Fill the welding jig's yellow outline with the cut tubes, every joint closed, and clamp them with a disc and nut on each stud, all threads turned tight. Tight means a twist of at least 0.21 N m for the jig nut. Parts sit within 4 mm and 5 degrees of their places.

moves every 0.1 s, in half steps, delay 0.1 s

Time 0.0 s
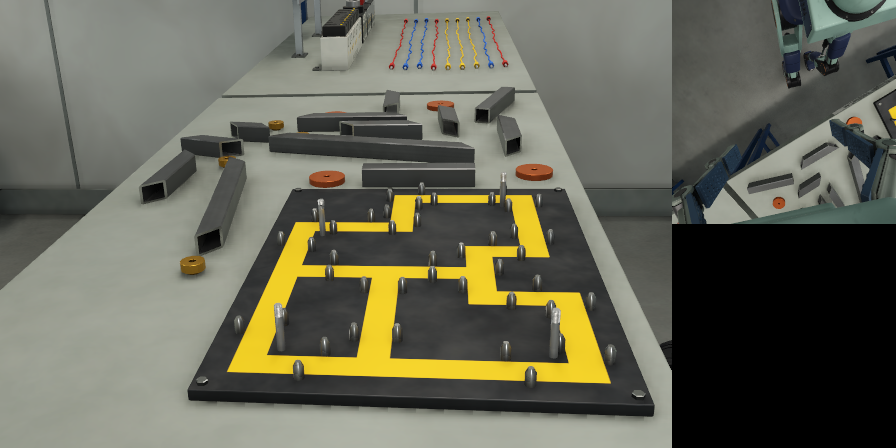C522 R625537585500600501457501410138e663442509

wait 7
B504500504
B515501513
B529502526
B542504538
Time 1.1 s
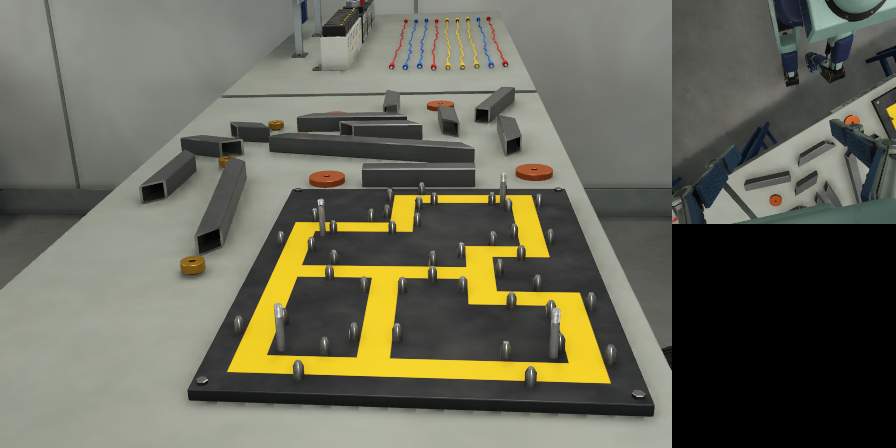C522 R616537585499600501461501408138e657442511

B551505546
B557506551
B559506553
B557506552
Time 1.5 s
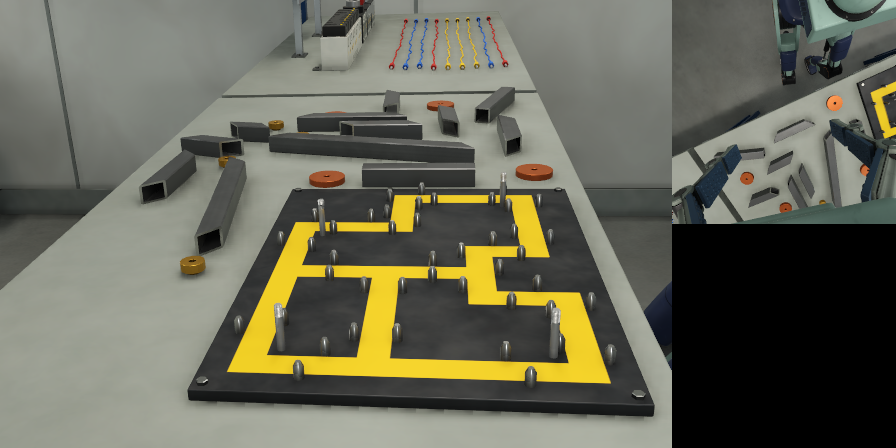C522 R581537585500600501475501403138e633442518

B551505546
B542504539
B531503529
B517502516
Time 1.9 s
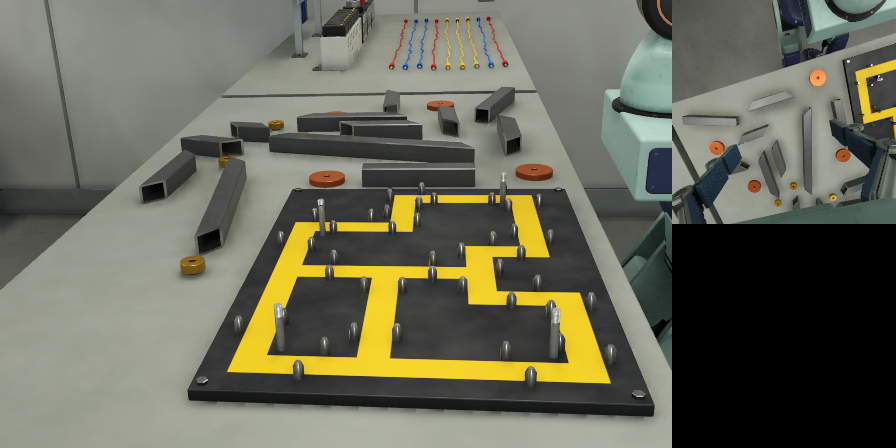C522 R553538581500600501487501401138e613442520

hold
hold
hold
hold
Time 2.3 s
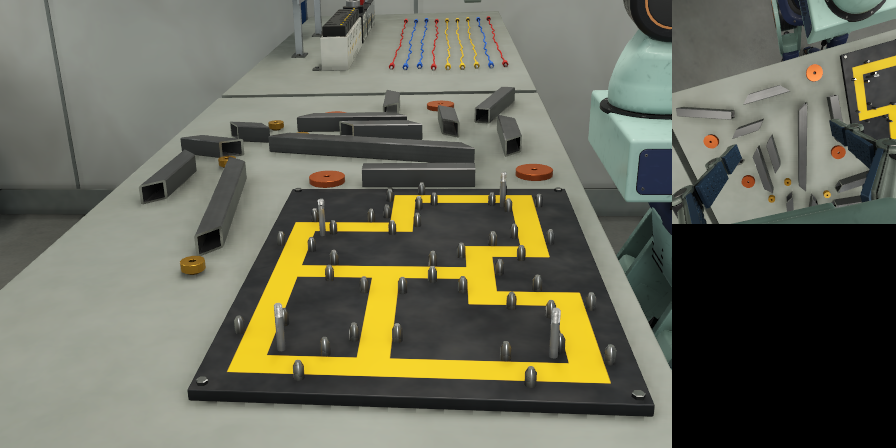C522 R552537580500600501488501401138e612442520

hold
hold
R498520514500518500460
R496542531500536500460
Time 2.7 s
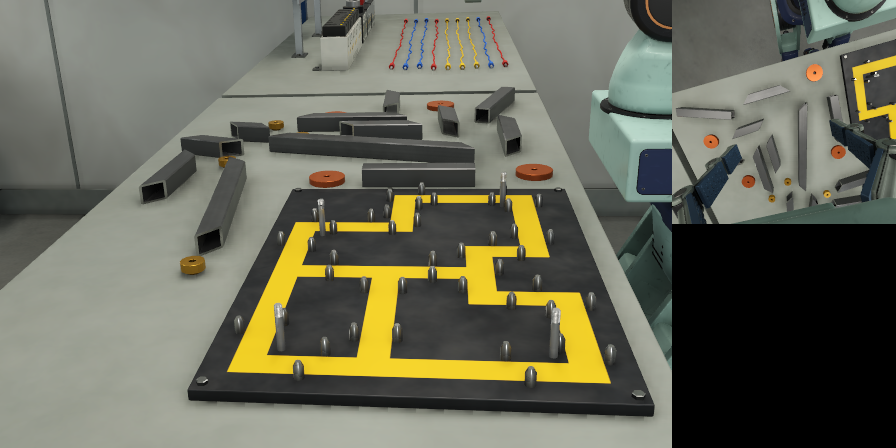C522 R552539581500600501483501401136e610442520

R492566551500556500460
R489580564500572500460
R490582570501580502460
R489580572501584502460
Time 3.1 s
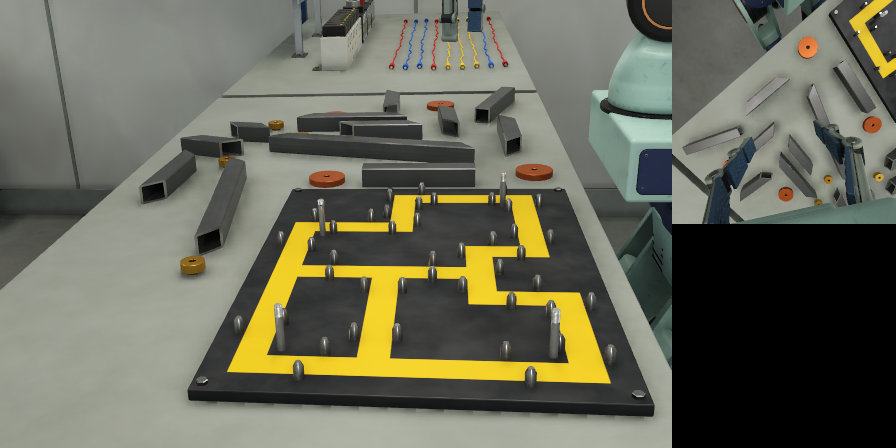C522 R550555594500600500437500422085e590443527

R492574573501584502465
R490568574501582502500
R490564570503580501500
R492558564503576501500
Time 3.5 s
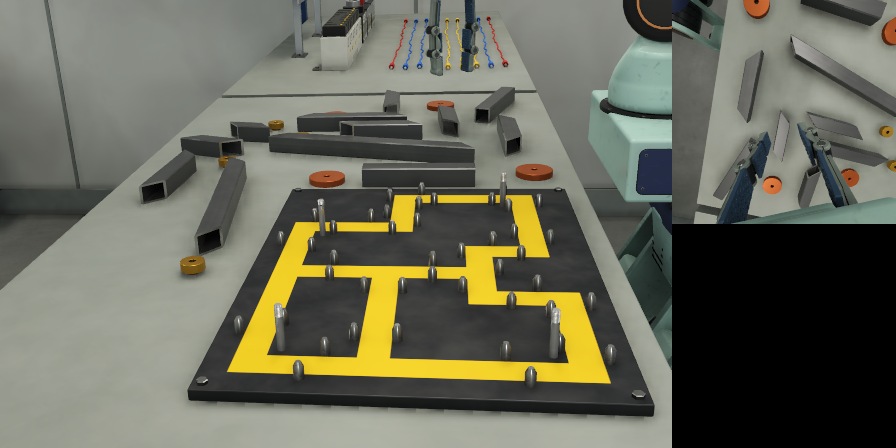C522 R548571610500600500403500474050e570452539

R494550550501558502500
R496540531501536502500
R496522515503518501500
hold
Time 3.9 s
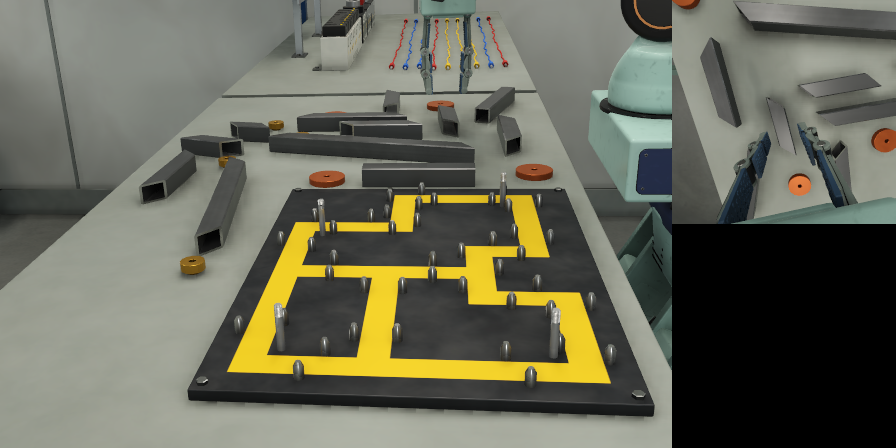C522 R547580617500600500400500506050e561459546

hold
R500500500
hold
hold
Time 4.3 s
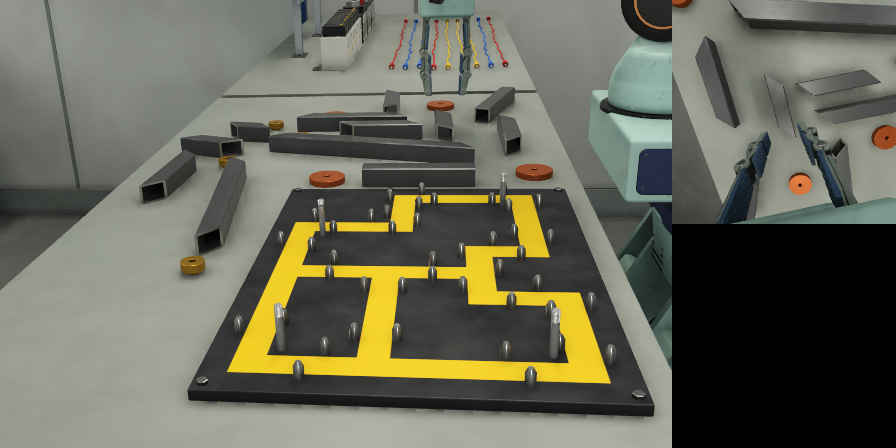C522 R547579618500600501400500506050e561459546

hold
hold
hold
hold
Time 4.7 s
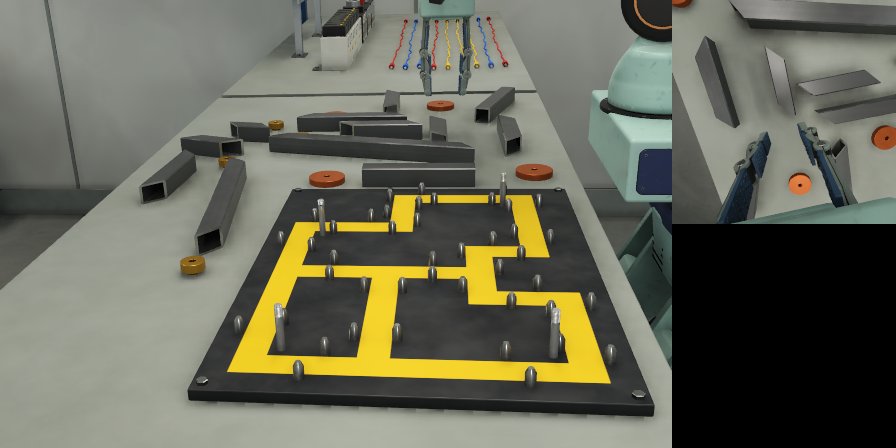C522 R547579617500600501400500506050e561459546

R493500477500502500500
R486504453499506498500
R482524442499506498500
R482546446499506498500
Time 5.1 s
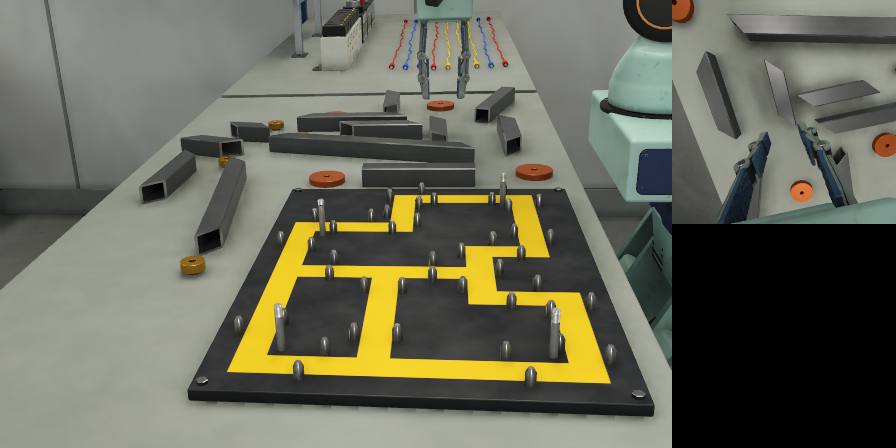C522 R545582609500600501400500509050e561457542

R489554465
R496546488500502500500
R502528499
hold
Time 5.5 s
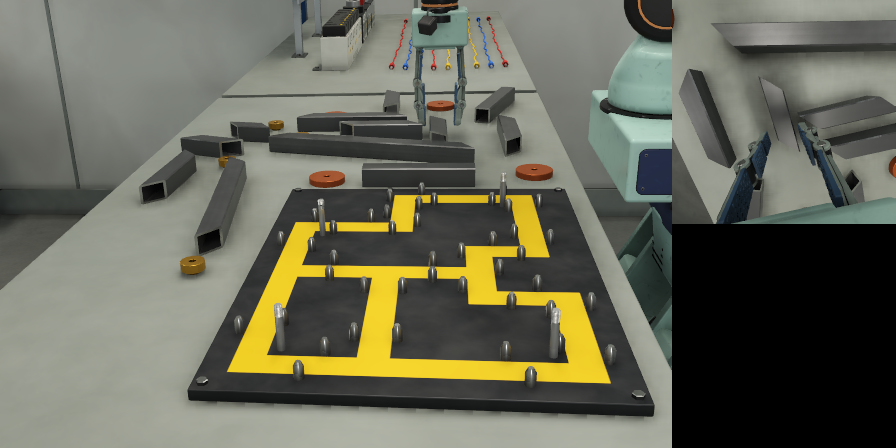C522 R544591605501600501401501511050e557460543

hold
R500500500500500500460
R500500500500500500460
R500500500500500500460
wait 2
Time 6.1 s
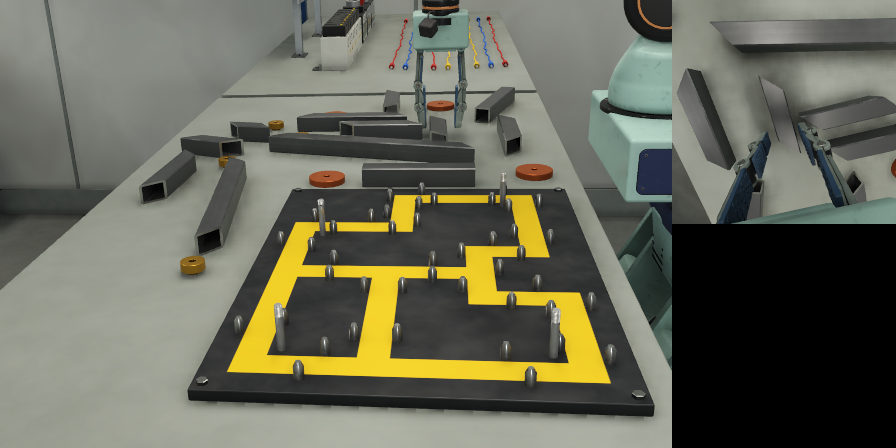C522 R544591605501600501401501511050e558460543

hold
R500500500500500500460
R500500500500500500465
hold
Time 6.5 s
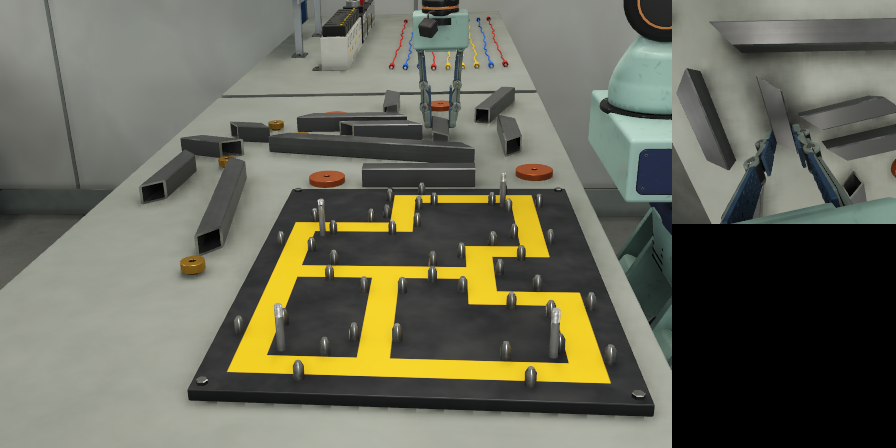C522 R544591605501600501401501511030e558460543

hold
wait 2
R500470500
R496438496
R481414471e533464445
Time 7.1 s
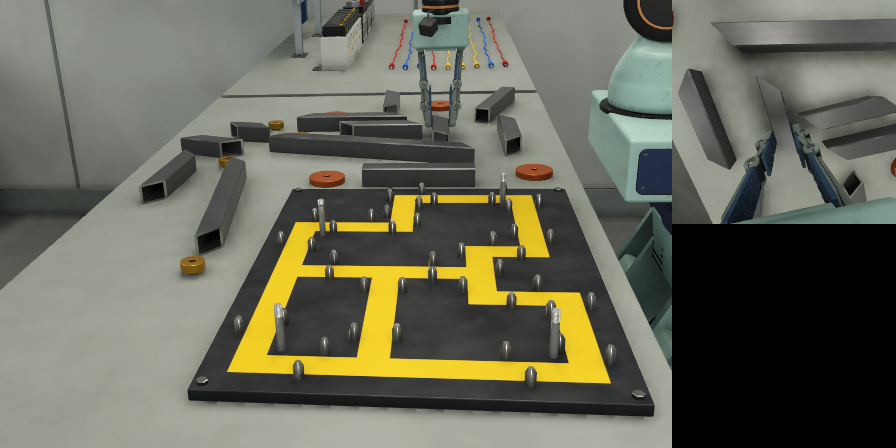C522 R543587605501600501401500511029e561457539

R466410441e540460428
R450430409
R444462387
R440484376
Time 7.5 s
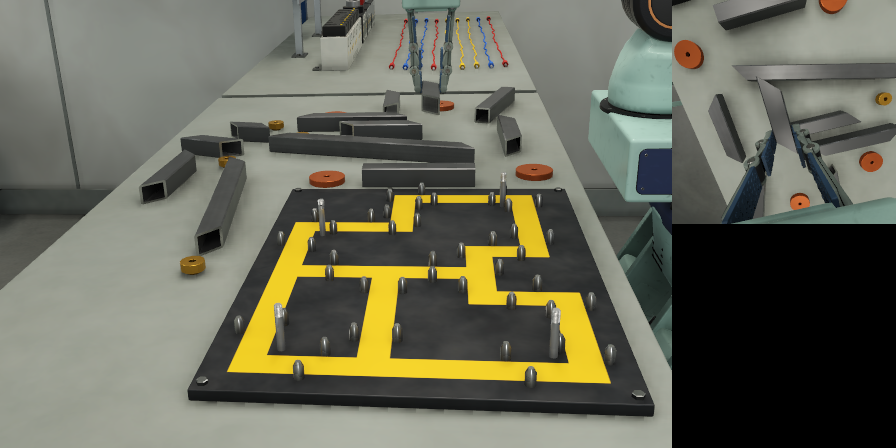C522 R535571590500600502401500511029e570449524

R446494370
R455498370
R461500368
R469498366497502499500
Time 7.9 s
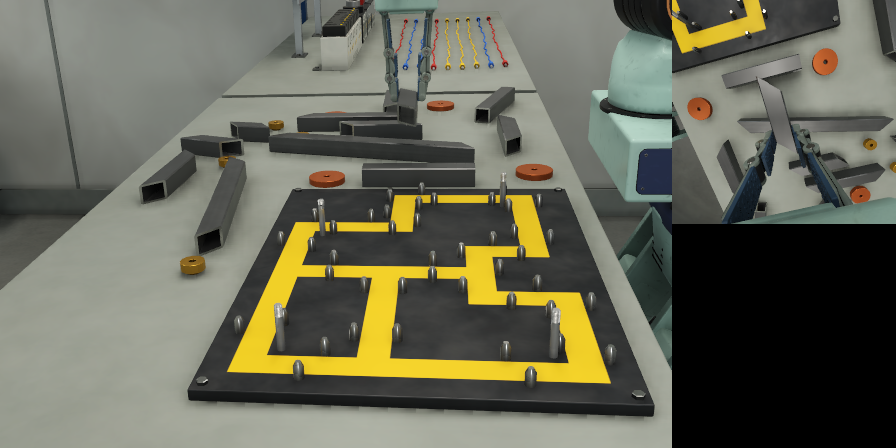C522 R523570561500600502401500511029e578446515

R475498365
R482498361
R487498361
R495500364
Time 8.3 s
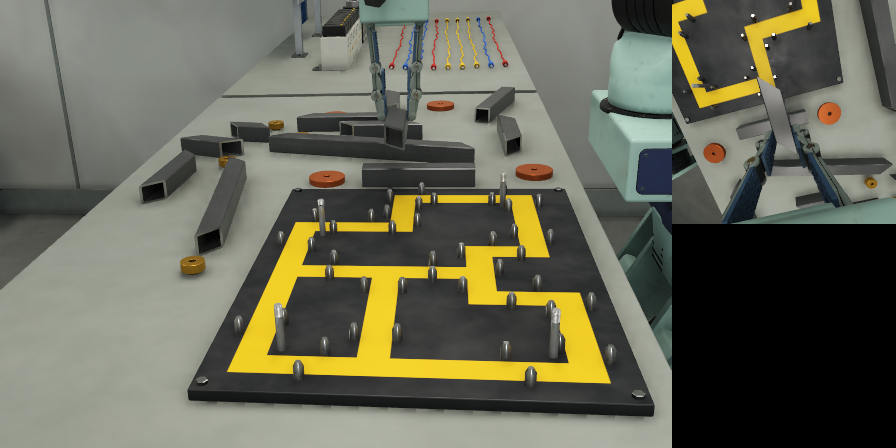C522 R518570531500600502401500512029e584444509

R500506375
R503518407498502501500e498504470
R503528443
R501520475
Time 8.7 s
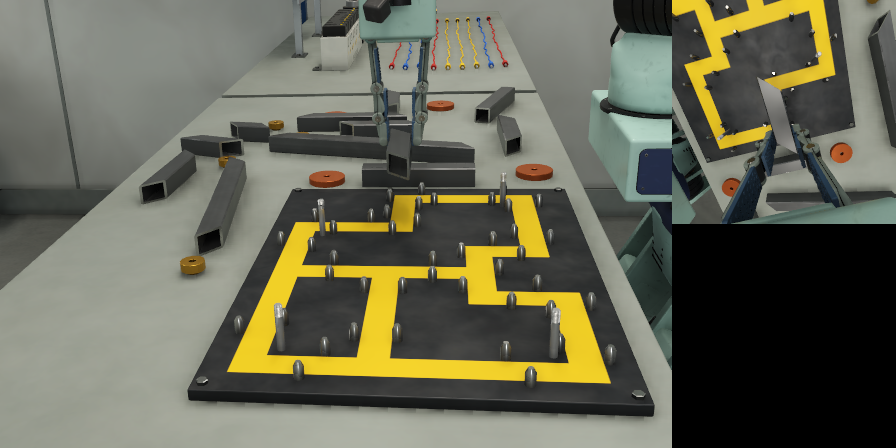C522 R518573507500600502401499512029e584445503

R500506496
hold
hold
R503500519498500501500
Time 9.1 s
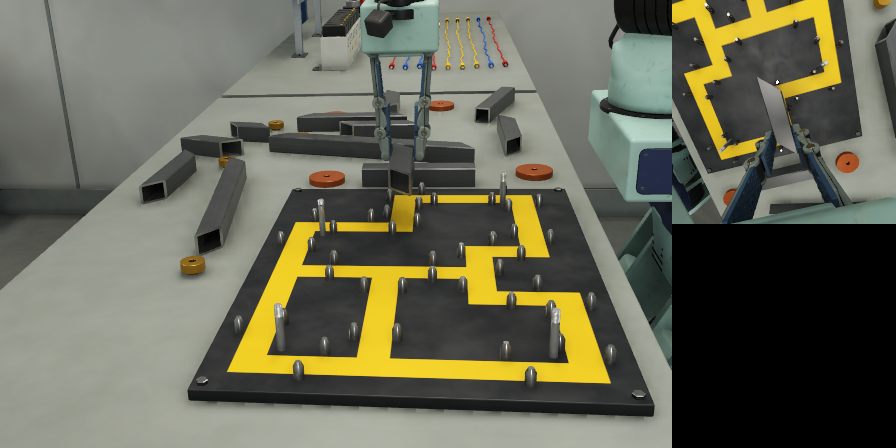C522 R518575506499600501401499513029e584445503

R505504533496500502500
R504514527
R500526509
R500530500
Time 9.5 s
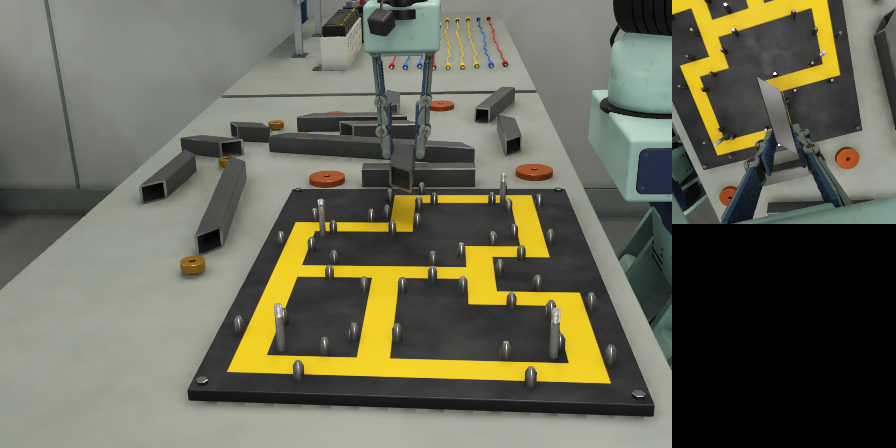C522 R519577511499600499401499513029e582446503

R500526500
R500522500
R500524500
R500522500
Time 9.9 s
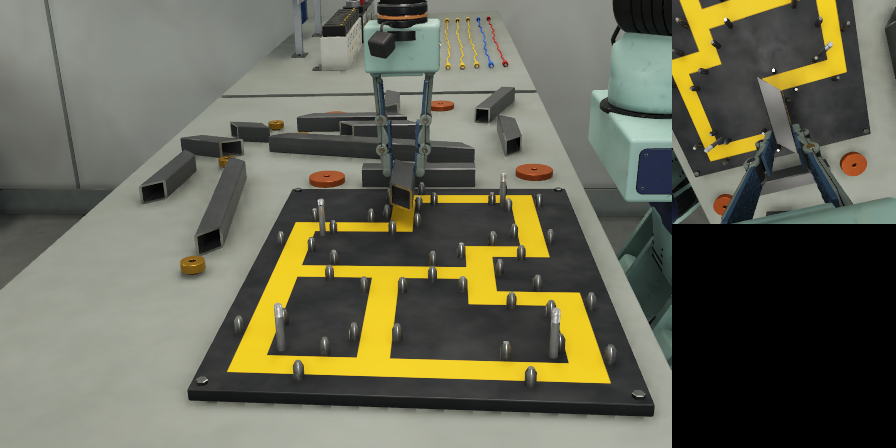C522 R519583511499600500401499512029e577448501

R500520500
R502516499
R500510500
hold
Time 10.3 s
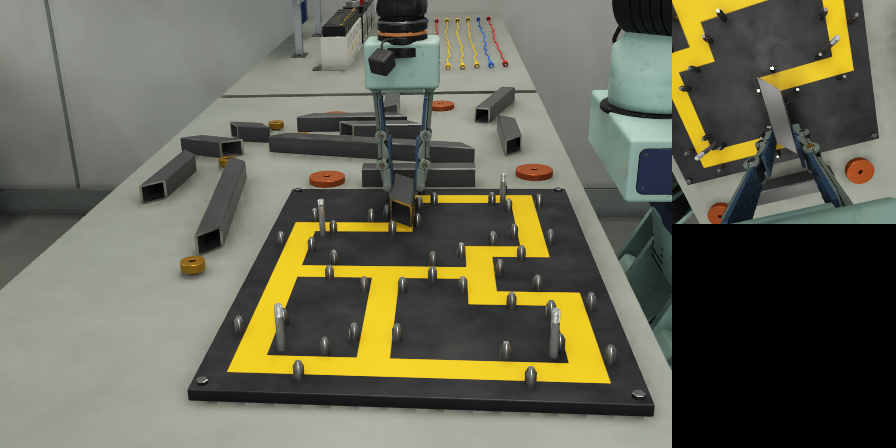C522 R519588511499600500401499513029e574449499

hold
hold
hold
R500500500500500500510
R500500500500500500508
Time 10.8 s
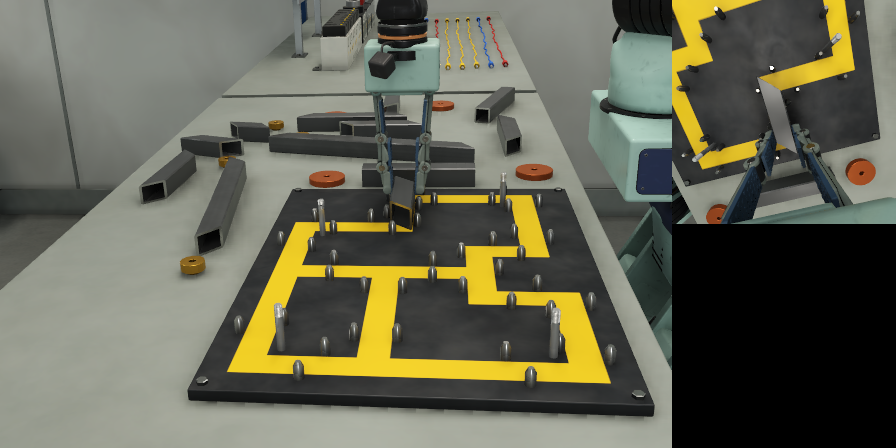C522 R519588511499600500401499513032e574449499

hold
hold
R502496499
R502474499
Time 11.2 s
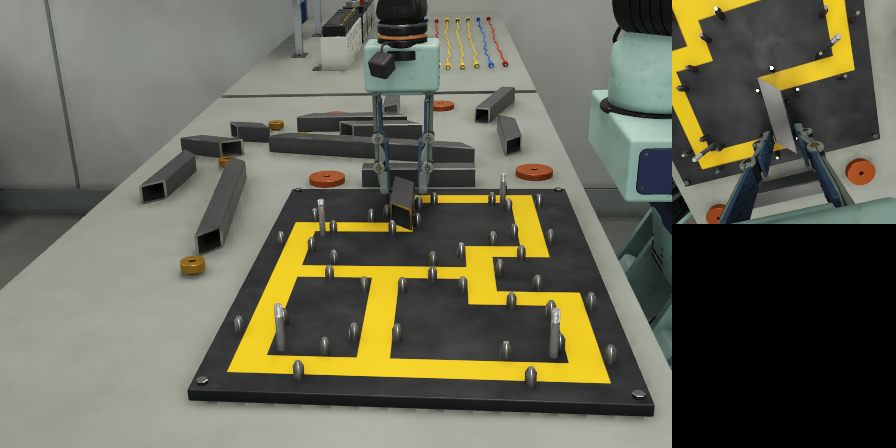C522 R519588511499600500401499513038e574449499

R501450506
R506438539
R513442574
R521466604
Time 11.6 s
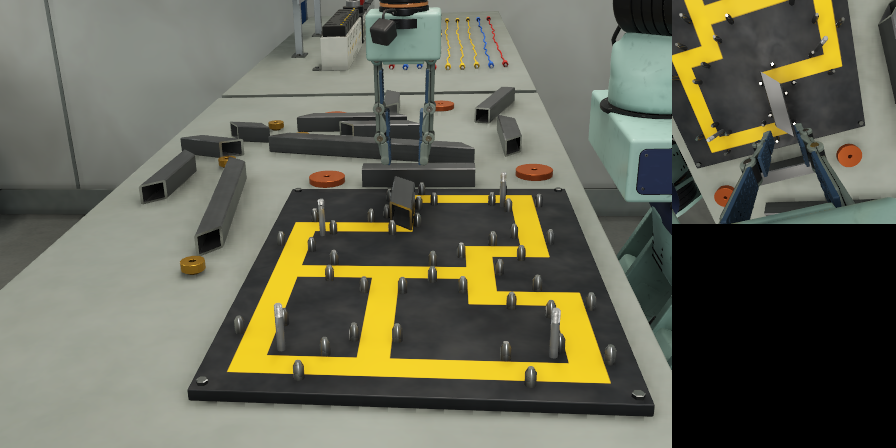C522 R520576518498600499401499512038e584444507

R530490619502498499512
R542500624
R550500623
R557502614
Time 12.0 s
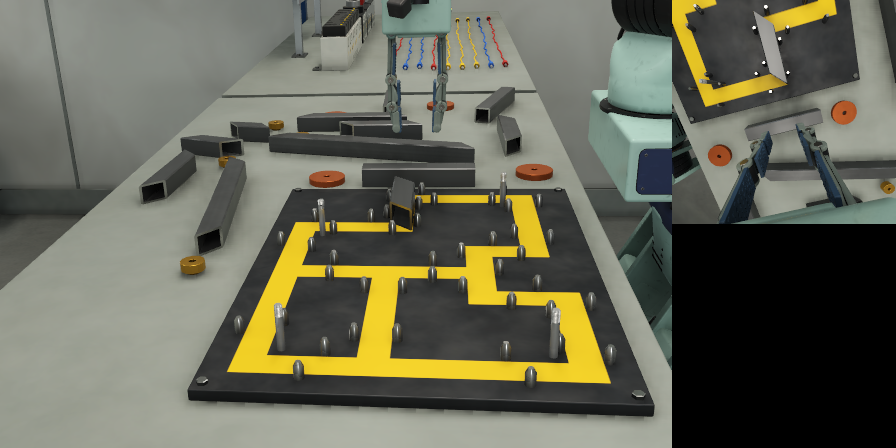C522 R529574545499600499401499512050e586443515

R566502610
R576502607
R583502604
R588502595504498498500
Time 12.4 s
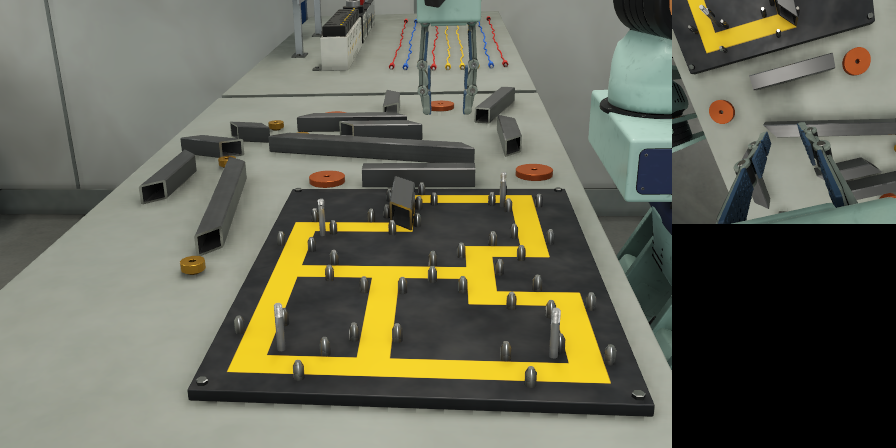C522 R545574568499600499401499511050e588443521

R594502589
R596504580
R593510570
R571522547
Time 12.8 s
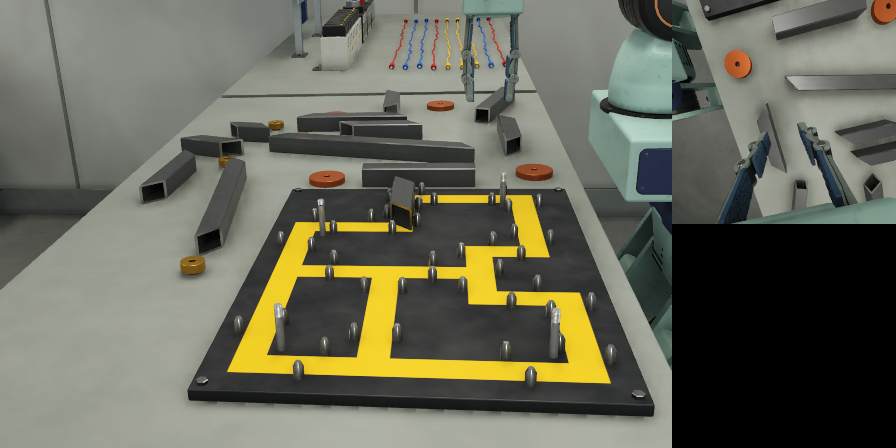C522 R566575586499600500401499511050e588444526

R543530528
R520524513
hold
hold
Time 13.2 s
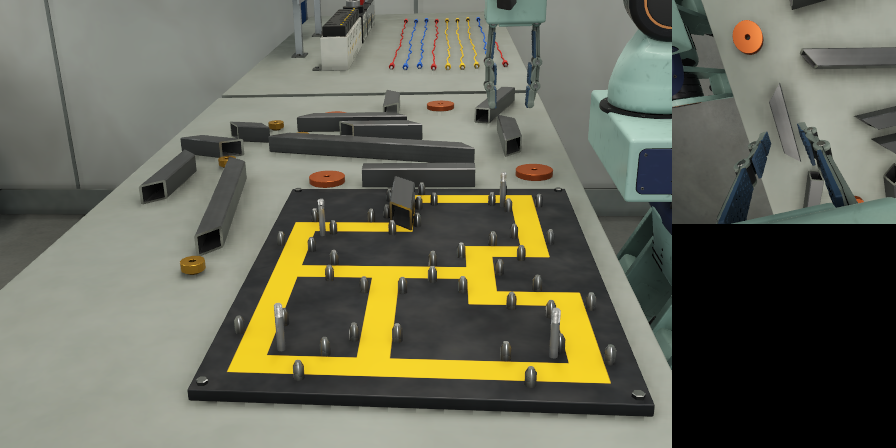C522 R572579589500600501401500511050e583445529

hold
R497524499
R497546499
R500552500
